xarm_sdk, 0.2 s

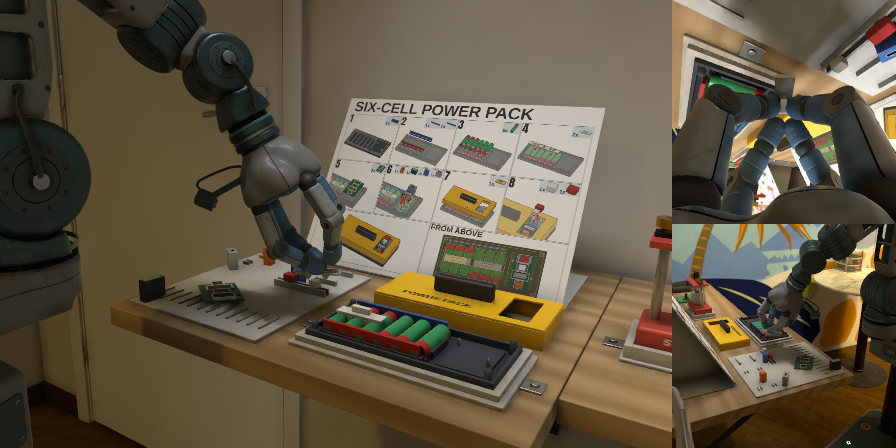R 437 -302 879, 11 -49 -87, 82 -45 35, 11, tips 0 -18 156, 16 0 156, 0 13 156, -11 0 155. Base. Camera -248 -485 1095, 94 23 -24, 24 -97 2
arm.set_servo_cartesian([436.7, -301.8, 879.2, 157.8, 20.8, 53.2])
arm.set_gripper_position(60)
arm.move_thumb(0.0, -17.7, 156.3)
arm.move_index(15.9, 0.0, 156.4)
arm.move_middle(0.0, 12.7, 155.5)
arm.move_ring(-10.7, 0.0, 154.5)
base.move(0.0, 0.0, 0.0)

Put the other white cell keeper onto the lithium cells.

arm.set_servo_cartesian([409.7, -344.9, 879.8, 158.0, 21.3, 43.5])
arm.set_gripper_position(0)
arm.move_thumb(0.0, -15.4, 155.1)
arm.move_index(11.9, 0.0, 154.5)
arm.move_middle(0.0, 10.5, 154.6)
arm.move_ring(-10.4, 0.0, 154.4)
